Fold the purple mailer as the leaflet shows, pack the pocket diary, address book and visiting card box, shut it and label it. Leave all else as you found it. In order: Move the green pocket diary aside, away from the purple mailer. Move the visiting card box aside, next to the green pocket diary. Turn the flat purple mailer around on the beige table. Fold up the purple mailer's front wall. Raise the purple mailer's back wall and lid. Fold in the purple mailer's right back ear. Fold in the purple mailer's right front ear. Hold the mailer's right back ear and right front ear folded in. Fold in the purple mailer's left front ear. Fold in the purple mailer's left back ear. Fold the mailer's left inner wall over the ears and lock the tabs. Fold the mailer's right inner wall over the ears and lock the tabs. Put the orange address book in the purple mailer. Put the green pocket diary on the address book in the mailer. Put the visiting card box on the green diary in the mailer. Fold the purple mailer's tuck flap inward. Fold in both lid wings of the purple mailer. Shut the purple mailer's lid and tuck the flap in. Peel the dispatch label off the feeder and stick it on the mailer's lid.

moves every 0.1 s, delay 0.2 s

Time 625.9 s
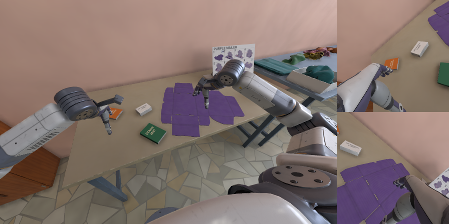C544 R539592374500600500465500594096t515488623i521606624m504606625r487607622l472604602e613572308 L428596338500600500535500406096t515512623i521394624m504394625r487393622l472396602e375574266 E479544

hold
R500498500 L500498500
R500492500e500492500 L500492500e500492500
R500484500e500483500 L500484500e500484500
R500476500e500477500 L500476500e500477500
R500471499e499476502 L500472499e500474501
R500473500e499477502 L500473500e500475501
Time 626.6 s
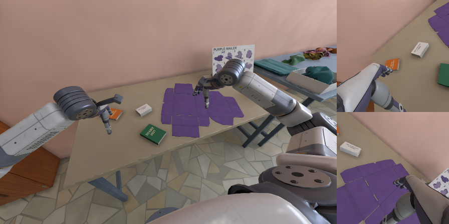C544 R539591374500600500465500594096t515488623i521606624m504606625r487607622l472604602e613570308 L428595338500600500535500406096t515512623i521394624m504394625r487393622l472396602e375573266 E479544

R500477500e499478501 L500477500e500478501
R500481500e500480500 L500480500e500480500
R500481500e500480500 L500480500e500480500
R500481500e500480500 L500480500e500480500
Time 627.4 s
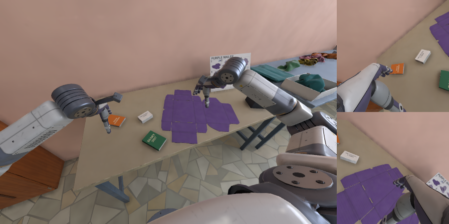C544 R539590374500600500465500594096t515488623i521606624m504606625r487607622l472604602e613570309 L428594338500600500535500406096t515512623i521394624m504394625r487393622l472396602e374572267 E479544

R500488500e501482497 L500488500e500485498
hold
hold
hold
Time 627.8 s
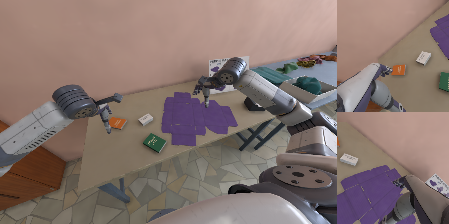C544 R539592374500600500465500594096t515488623i521606624m504606625r487607622l472604602e613571308 L428596338500600500535500406096t515512623i521394624m504394625r487393622l472396602e375574266 E479544

hold
hold
hold
B500494500
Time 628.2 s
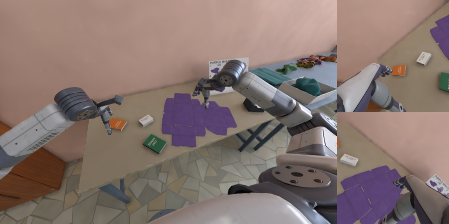C544 R539592374500600500465500594096t515488623i521606624m504606625r487607622l472604602e613572308 L428596338500600500535500406096t515512623i521394624m504394625r487393622l472396602e375574266 E479544

B500482501
B501467502
B501453502
B500445503
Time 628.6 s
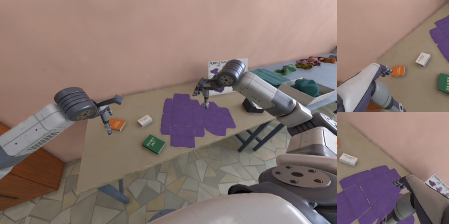C544 R540592374501600500465500594096t515488623i521606624m504606625r487607622l472604602e615572309 L429596339501600500535500406096t515512623i521394624m504394625r487393622l472396602e376574267 E479544

B500441503
B501442503
B501447503
B500456503
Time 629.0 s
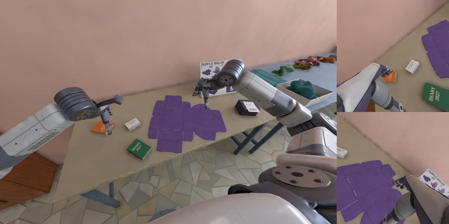C544 R539592374500600500465500594096t515488623i521606624m504606625r487607622l472604602e613572308 L428596338500600500535500406096t515512623i521394624m504394625r487393622l472396602e374574266 E479544

B499467502
B500482501
hold
hold
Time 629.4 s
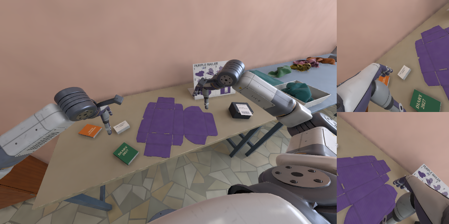C544 R539592374500600500465500594096t515488623i521606624m504606625r487607622l472604602e612572308 L428596338500600500535500406096t515512623i521394624m504394625r487393622l472396602e373574266 E479544

hold
hold
hold
hold
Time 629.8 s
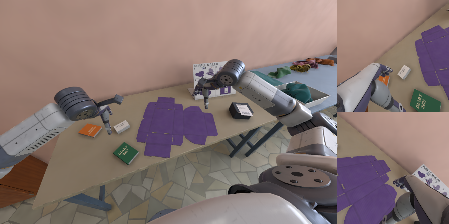C544 R539592374500600500465500594096t515488623i521606624m504606625r487607622l472604602e614572308 L429596338500600500535500406096t515512623i521394624m504394625r487393622l472396602e375574267 E479544

hold
hold
hold
hold
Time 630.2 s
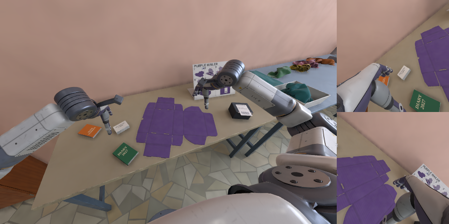C544 R539592374500600500465500594096t515488623i521606624m504606625r487607622l472604602e613572308 L429596338500600500535500406096t515512623i521394624m504394625r487393622l472396602e375574266 E479544

hold
E508504
E531515
E559529
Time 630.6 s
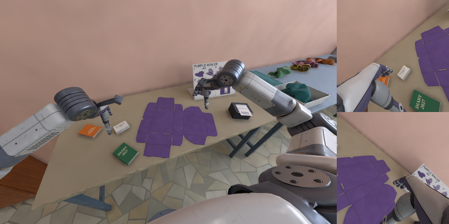C544 R540592374500600500465500594096t515488623i521606624m504606625r487607622l472604602e614572307 L429596339500600500535500406096t515512623i521394624m504394625r487393622l472396602e375574267 E480544

E577538
E572535
E548523
hold
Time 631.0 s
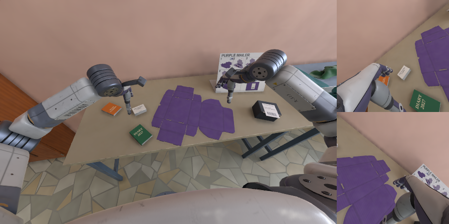C552 R575590359500600500491500600096t515488623i521606624m504606625r487607622l472604602e629570276 L459594355500600500509500400096t515512623i521394624m504394625r487393622l472396602e388572300 E495552

hold
hold
hold
hold
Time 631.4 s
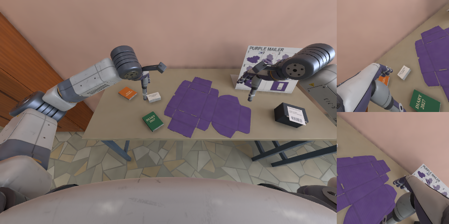C554 R585589352500600500500500600096t515488623i521606624m504606625r487607622l472604602e632569265 L469593358500600500500500400096t515512623i521394624m504394625r487393622l472396602e393572309 E500554

hold
L500505498500504500500
L501511497500508500500
L501518495500512500500
L501522494500514500500
L501524493500516500500
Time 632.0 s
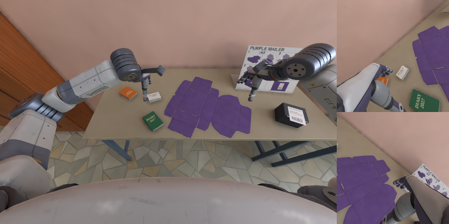C554 R585589352500600500500500600096t515488623i521606624m504606625r487607622l472604602e632569265 L470597357500600500491500400096t515512623i521394624m504394625r487393622l472396602e391573307 E500554

L501524493500517500500
L501524493500517500500
L501524493500516500500
L502525493500517499500
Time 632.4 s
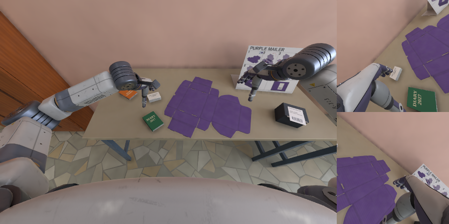C554 R585589352500600500500500600096t515488623i521606624m504606625r487607622l472604602e632569265 L470606354500600500469500405096t515512623i521394624m504394625r487393622l472396602e386577302 E500554

L501524493500517499500
L501524493500517500500
L501524493500516500500
L501524493500517500500
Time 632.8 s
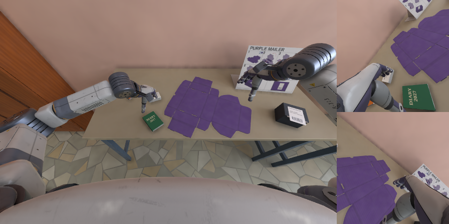C554 R585589352500600500500500600096t515488623i521606624m504606625r487607622l472604602e632569265 L471616351500600500448500415096t515512623i521394624m504394625r487393622l472396602e383580297 E500554

L501525494500517500500e494501493
L501523494500516500500
L502522494500515500500
L501518495500512500500
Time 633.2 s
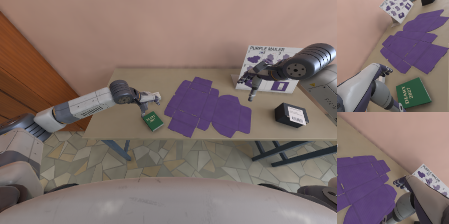C554 R585589352500600500500500600096t515488623i521606624m504606625r487607622l472604602e632569265 L471626349500600500430500429096t515512623i521394624m504394625r487393622l472396602e381581294 E500554

L501514496500509499500
L500508498500505499500
hold
hold
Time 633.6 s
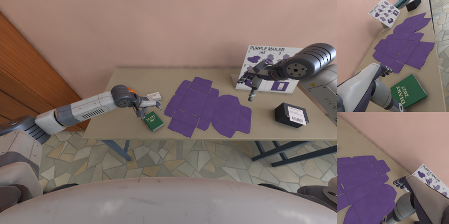C554 R585589352500600500500500600096t515488623i521606624m504606625r487607622l472604602e632569265 L472631347500600500421500439096t515512623i521394624m504394625r487393622l472396602e380582292 E500554

L500500500
hold
L501505500
L502515500
L503525501
L503531501
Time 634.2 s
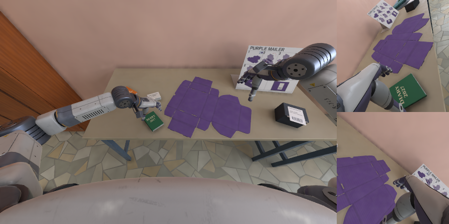C554 R585589352500600500500500600096t515488623i521606624m504606625r487607622l472604602e632569265 L472634347500600500421500439096t515512623i521394624m504394625r487393622l472396602e380583292 E500554

L502530501
L501527500
L500523500
L500521499
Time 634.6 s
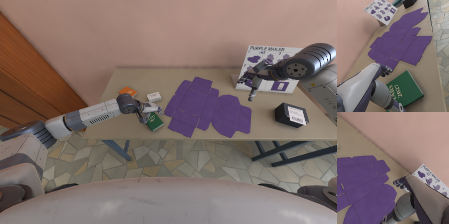C554 R585589352500600500500500600096t515488623i521606624m504606625r487607622l472604602e632569265 L473645348500600500421500439096t515512623i521394624m504394625r487393622l472396602e383588291 E500554

L500515500
L500508500
L500503500500500501500
hold
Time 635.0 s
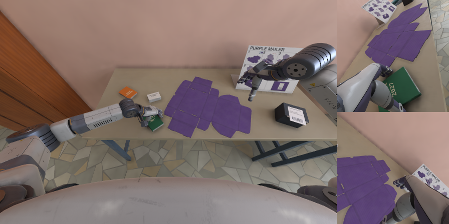C554 R585589352500600500500500600096t515488623i521606624m504606625r487607622l472604602e632569265 L473651348501600501421501439096t515512623i521394624m504394625r487393622l472396602e384591290 E500554

hold
Lt500496501i500505501m500506500r500505500l500503502
L499503500
Li500507501r500505500l500503502
Lt500493501i500506500m500507501r500505500l500504502
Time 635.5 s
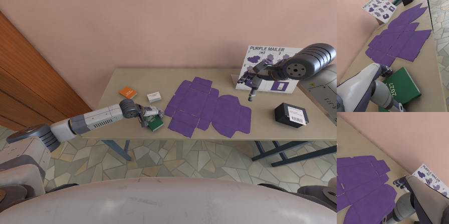C554 R585589352500600500500500600096t515488623i521606624m504606625r487607622l472604602e632569265 L473651348501600501421501439096t515510624i521398625m504395625r488396622l472397603e384591290 E500554

Lt500493501m500507501r500505500
Li500504500m500507501r500505500l500503501
Lt500495500i500505500m500507501r500505500
Lt500495500i500505500r500505500
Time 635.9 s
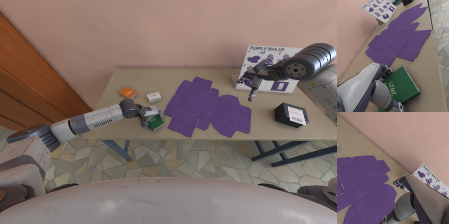C554 R585589352500600500500500600096t515488623i521606624m504606625r487607622l472604602e632569265 L473651348500600501421501439087t515504624i521406625m504399625r488405622l472403606e384591290 E500554

Lt500499500i501500500m500506501r500505500l501509504
Lt500497501i500501501m500502501l501511504
Lt500488502i500506501m500504501r500501500l500504502
Lt500478502i499511501m500506501r500503500
Lt501473500i499514500m500509500r500504500
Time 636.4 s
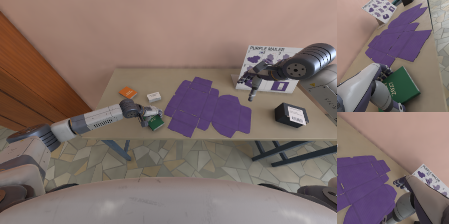C554 R585589352500600500500500600096t515488623i521606624m504606625r487607622l472604602e632569265 L473651348501600501421501439086t515504624i521407626m504400625r487407621l473411609e384591290 E500554

Lt501474500
Li500514500r500505500
Li500515500m500502501
Lt500476500
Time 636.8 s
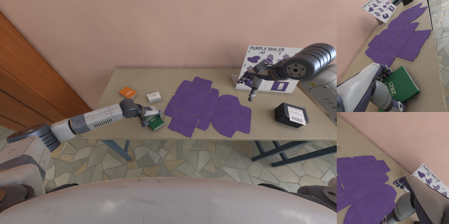C554 R585589352500600500500500600096t515488623i521606624m504606625r487607622l472604602e632569265 L473651348500600501421501439080t516501625i521407625m504405625r487407621l472408608e384591291 E500554

hold
L498497500
L496486500499501500500
L484478501499504500500
L465478503500508500500
L453486503500510500500
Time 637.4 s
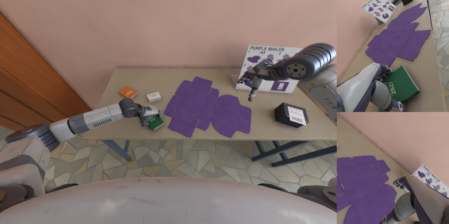C554 R585589352500600500500500600096t515488623i521606624m504606625r487607622l472604602e632569265 L472648347500600500420500440080t516501625i521406625m504405625r487406621l472408608e382588290 E500554

L456493503500509500500
L465497503500508500500
L469499503500507500500e488487490
L469499503500507500500
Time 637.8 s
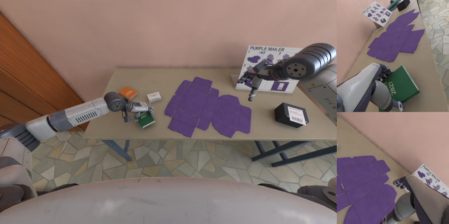C554 R585589352500600500500500600096t515488623i521606624m504606625r487607622l472604602e632569265 L456643349500600500413500450080t516501625i521406625m504405625r487406621l472408608e373580284 E500554

L468499502500507500500
L468500502500507500500
L468501503499507500500t499477500i500516501r501506501
L469500503499507501500
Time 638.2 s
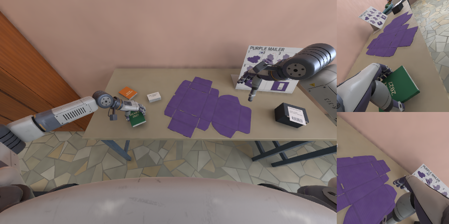C554 R585590352500600500500500600096t515488623i521606624m504606625r487607622l472604602e632569265 L443643350500600501409501459080t516501625i521406625m504405625r487406621l472408608e369576280 E500554

L469500503500507501500
L468500502500507500500
L468500502500507500500
L468499502500508500500
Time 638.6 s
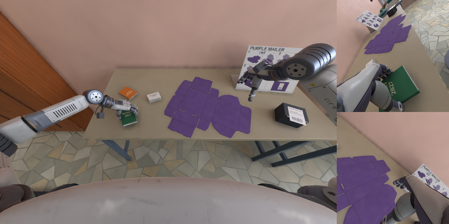C554 R585590352500600500500500600096t515488623i521606624m504606625r487607622l472604602e632569265 L431643351500600500405500467080t515501625i521406625m504405625r488406622l472408608e367575277 E500554

L468499503500508500500
L468500502500507500500
L469500502500507501500e498495499
L464500502500508501500
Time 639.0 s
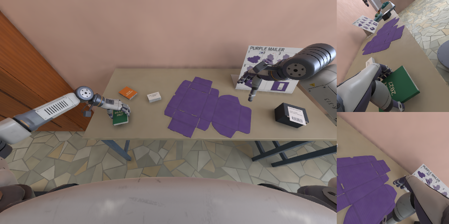C554 R585590352500600500500500600096t515488623i521606624m504606625r487607622l472604602e632569265 L418643352500600500403500477080t515501625i521406625m504405625r488406622l472408608e366575276 E500554

L457500504500509500500
L453502504500510500500
L454506504500511500500
L460509503500509500500
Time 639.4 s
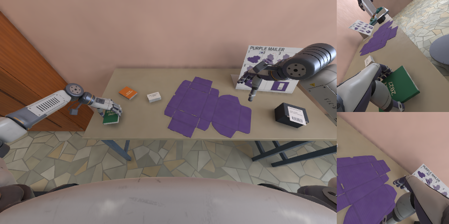C554 R585589352500600500500500600096t515488623i521606624m504606625r487607622l472604602e632569265 L403643353500600500401500488080t515501625i521406625m504405625r488406622l472408608e366574277 E500554

L468513502500507501500
L479516501500505501500
L490517501
L498514501
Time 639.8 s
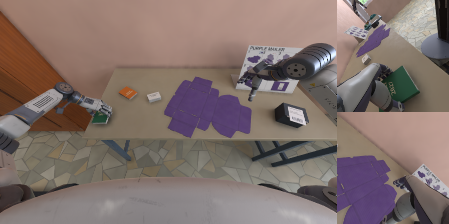C554 R585589352500600500500500600096t515488623i521606624m504606625r487607622l472604602e632569265 L388647354500600500400500500080t515501625i521406625m504405625r488406622l472408608e370576281 E500554

hold
L500503500
hold
L500503500
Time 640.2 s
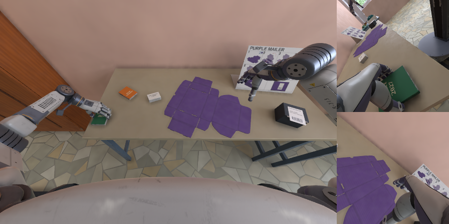C554 R585589353500600500500500600096t515488623i521606624m504606625r487607622l472604602e632569265 L387651354501600501400501502080t515501625i521406625m504405625r488406622l472408608e371578283 E500554

Lt500483501i500512501r500504500
Lt500494500i500504500m500501500r500501500
Lt500501500i500499500m500499500r500499500l500499500
Lt500503500i500497500m500496500r500497500l500497499
L500503500t500504500i500495500m500494500r500495500l500495498
Lt500509498i500490499m500488500r500492500l500490495
Lt500510498m500487500r500493500
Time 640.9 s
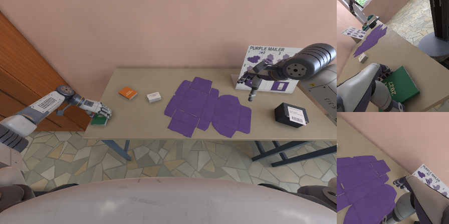C554 R585589352500600500500500600096t515488623i521606624m504606625r487607622l472604602e632569265 L387651354501600501400501502086t515505624i521403625m504404624r487403622l472406607e371578282 E500554

Lt500508498m500487500r500493500l500493496
Lt500502500m500491500l499494497
Lt500499501
Lm500498501
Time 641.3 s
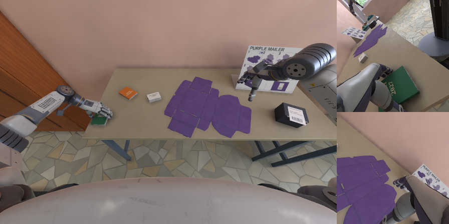C554 R585589352500600500500500600096t515488623i521606624m504606625r487607622l472604602e632569265 L387651354501600501400501502096t515514622i521394624m504390624r487394622l473399604e371578282 E500554

Lm500500501
Lm500502501
Lm500503501
Lm499504501
Lm499505501
Lm499506501
Lm500507501
Lm500507501
